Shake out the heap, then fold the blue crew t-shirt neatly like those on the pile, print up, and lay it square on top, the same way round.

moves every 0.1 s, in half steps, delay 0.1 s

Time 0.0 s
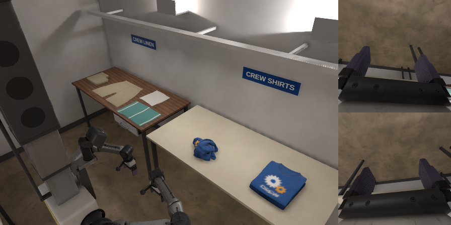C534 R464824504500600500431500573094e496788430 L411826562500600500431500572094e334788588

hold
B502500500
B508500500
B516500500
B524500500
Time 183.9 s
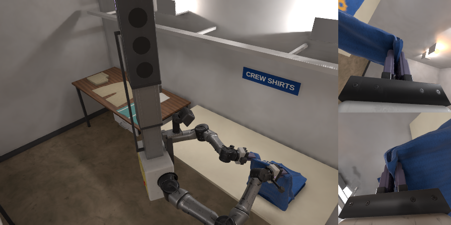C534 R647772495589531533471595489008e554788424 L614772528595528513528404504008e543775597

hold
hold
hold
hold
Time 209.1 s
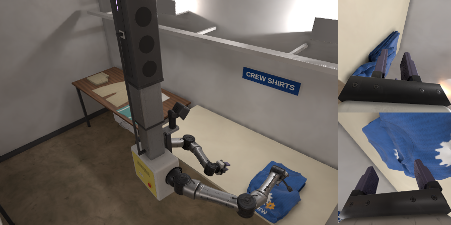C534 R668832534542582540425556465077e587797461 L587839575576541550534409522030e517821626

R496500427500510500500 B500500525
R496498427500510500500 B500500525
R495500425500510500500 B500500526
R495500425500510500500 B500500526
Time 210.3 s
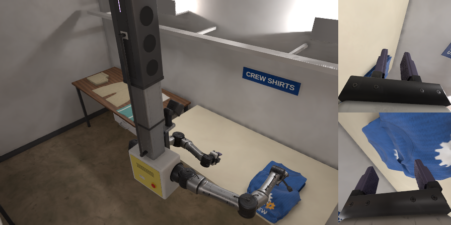C534 R668832534542582540425556464077e589795460 L576839603563541567528409529030e496821637

R495500425501512502500 B500500526
R495500425500510500500 B500500525
R495500425500510500500e468496456 B500500526
R495500425500510500500e469502458 B500500526
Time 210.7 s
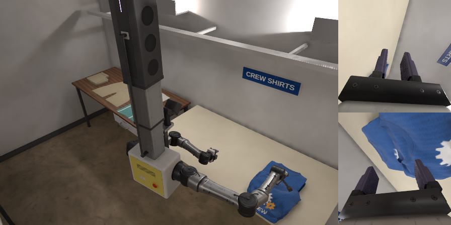C534 R668832534542582540425555465077e588794460 L570839612557541571526409531030e489821639

R494500428500510500500e466504457 B500500525
R494500428500510500500e467502460 B500500525
R496500427500510500500 B500500525
R497500429500510500500 B500500525
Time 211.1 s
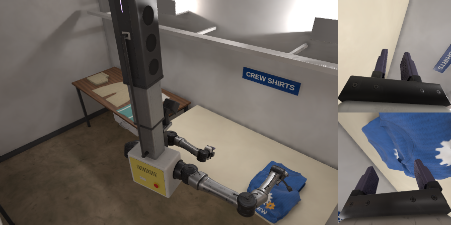C534 R668832534542582540425556465077e587794461 L565839620552541575523409533030e482821641

R496500432500510500500 B500500524
R496500432500508500500 B500500524
R496500432498508501500 B500500523
R496500434498510501500 B500500523
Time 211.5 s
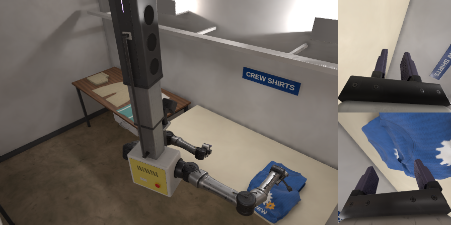C534 R668832534542582540425556464077e587793462 L559839628546541579521409535030e475821643

R497500436500510500500e470502468 B500500522
R497500437500508500500e470508468 B500500522
R497500437500508500500e471506470 B500500521
R496500440500508500500 B500500521
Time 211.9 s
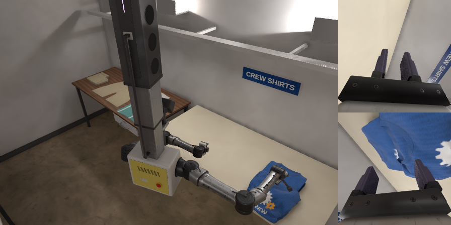C534 R668832534541582540425555464077e586793464 L553839634541541582519409536030e468821644

R497502442500508500500 B500500520
R498500444500508500500 B500500520
R498500444500508500500 B500500519
R497500448500508500500 B500500519
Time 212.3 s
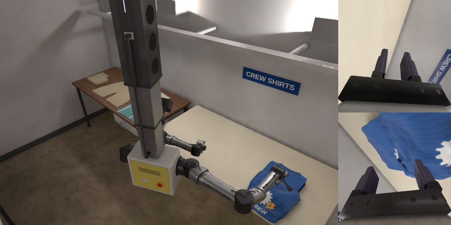C534 R668832534541582540425555464077e584793465 L548839639536541584516409537030e462821644

R498500450500508500500 B500500518
R496500453500506500500 B500500517
R496500453500506500500 B500500516
R497500454500506500500 B500500515
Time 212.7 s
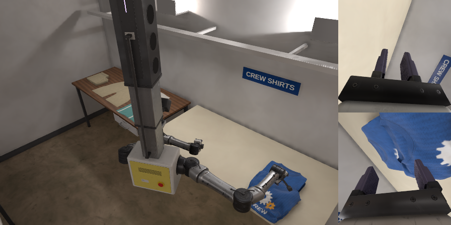C534 R668832535541582540425555464077e583793467 L542839644531541586514409538030e456821644

R498500458500506500500 B500500514
R499500460500506500500 B500500514
R500500462500506500500 B500500514
R498500465 B500500513
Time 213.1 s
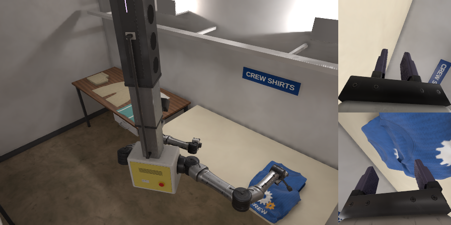C534 R668832535541582540425555464077e582793468 L538839647528541587513409539030e452821644

R497500467500504500500e485506486 B500500511
R498500469500504500500e485506486 B500500510
R499500473500504500500e490506491 B500500509
R500500475500504500500 B500500509
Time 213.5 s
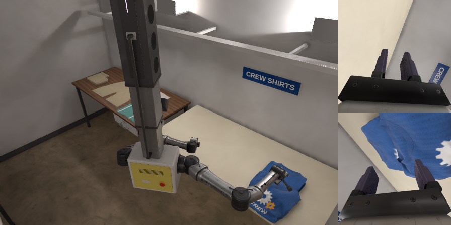C534 R668832535541582540425555464077e581794469 L534839650525541588511409539030e449821643

R499500477500504500500 B500500508
R499500479 B500500507
R500500483500502500500 B500500506
R499500485 B500500505
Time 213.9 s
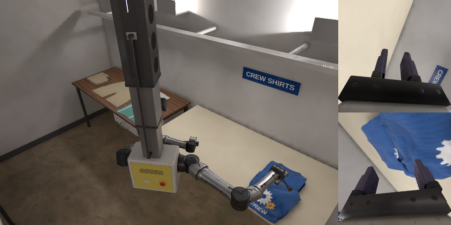C534 R668832535541582540425555464077e581794470 L532839652523541589511409539030e446821643

R500500487500502500500 B500500505
R499500490 B500500504
R500500494
B500500501
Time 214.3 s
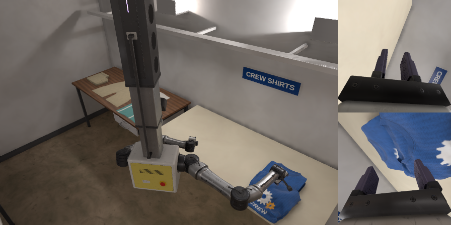C534 R668832535541582540425555464077e581794471 L530839653521541589510409539030e445821643

R501500497
hold
R500500500500502500500
hold
hold
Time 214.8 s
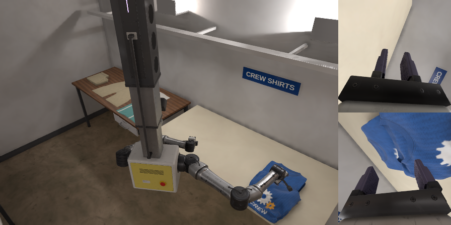C534 R668832535541582540425555464077e581794471 L530839653521541589510409539030e445821643

hold
R503502508493498504500
R507506514487494511500
R510508524481492517500
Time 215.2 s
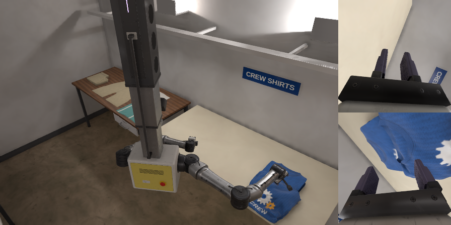C534 R668833536539584538424553462077e581793472 L530839653521541589510409539030e445821643

R513510525477490519500
R514512527474490522500
R513514525474490522503
R511514526472490522500
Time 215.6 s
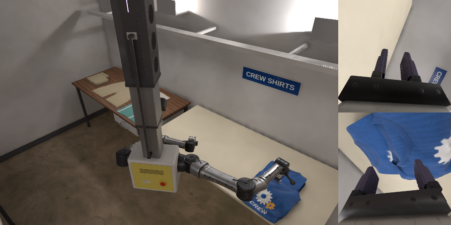C534 R671835541524594525421534449077e591789482 L530839653521541589510409539030e445821643

R510514522472488522504
R510516522472490524500
R510516518474492524500
R508518518475492526500
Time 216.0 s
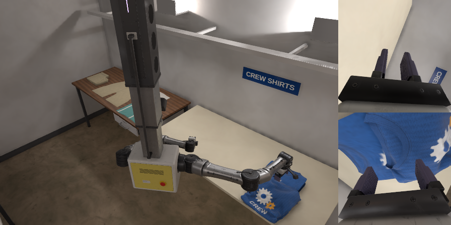C534 R673838546506600507421509439081e601787496 L530839653521540589510409539030e445821643

R507518514473492526500
R507520514474494528500
R507522514476494527503
R505522513477494525500
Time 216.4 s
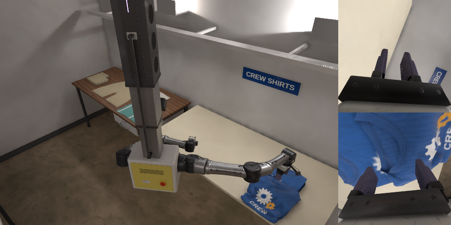C534 R674842549486598488426482436081e608789513 L530839653521540589510409539030e445821643

R503520509478494522500
R504516505483496519500
R501512504487496513500
R501506502492498507500
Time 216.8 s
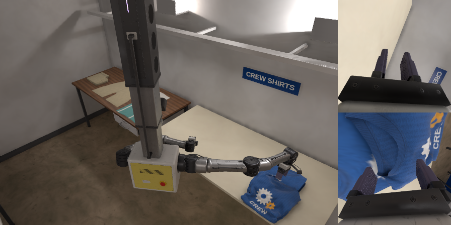C534 R675846550472593475432462437084e612795531 L530839653521540589510409539030e445821643

hold
hold
hold
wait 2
R502510499504500494500
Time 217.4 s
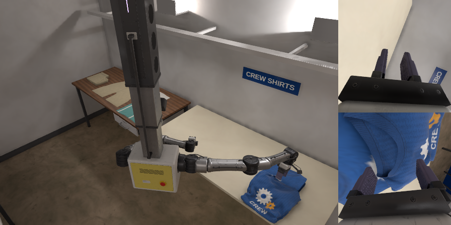C534 R675846551470591472434459437084e613797535 L530839653521541589510409539030e445821643

R502520499511500488496
R501530497516500484500
R500536500521500480493
R501538504522500478500
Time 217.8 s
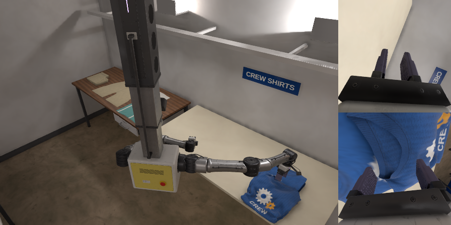C534 R676850551477595478431468435084e612795529 L530839653521541589510409539030e445821643

R501538504522500478500
R501534502518500483500
R500532500511500490500
R503530501506500494500
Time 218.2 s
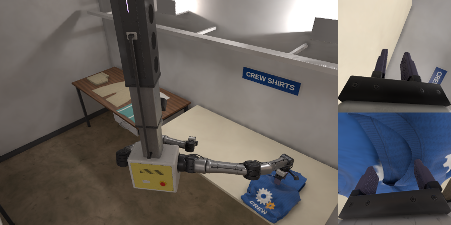C534 R676858551491599492428488432077e610791518 L530839653521541589510409539030e445821643

R503528501
R501522502501500497500
R500516500501500497500
R500508500
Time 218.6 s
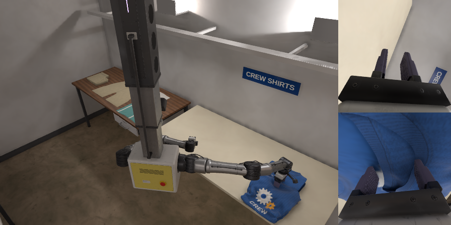C534 R676863551494600494428492431077e610791518 L530839653521541589510409539030e445821643

hold
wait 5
R500504500
R500508500
hold
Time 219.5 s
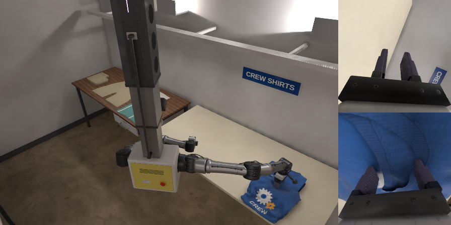C534 R676865551495600495428493431077e610791518 L530839653521541589510409539030e445821643

hold
hold
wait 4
R495504498500500500492
R494504494500500500484
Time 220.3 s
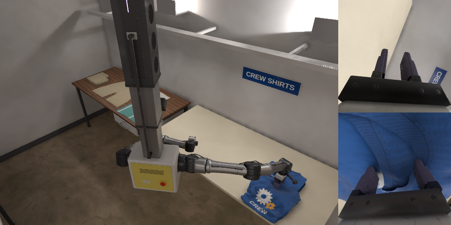C534 R676865551495600495427493431077e610792518 L530839653521541589510409539030e445821643

R491504492
R489504491498500501476
R489504491
R489506491500500500490
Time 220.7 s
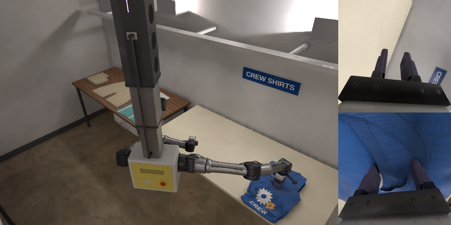C534 R675865551495600495427493431068e609791517 L530838653521540589510409539030e445821643

R492506494502500499490
R491506492500500500490
R489506491500500500490
R488508489500500500490
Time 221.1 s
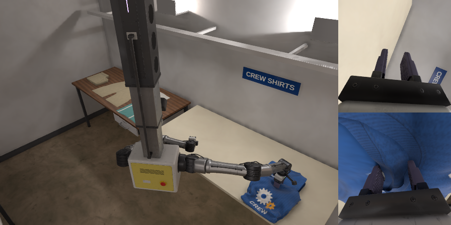C534 R674865549495600495427493432052e609790515 L530838653521540589510409539030e445821643

R489508491
R489508493500498500490
R490508491500500500490
R488508489500500500490
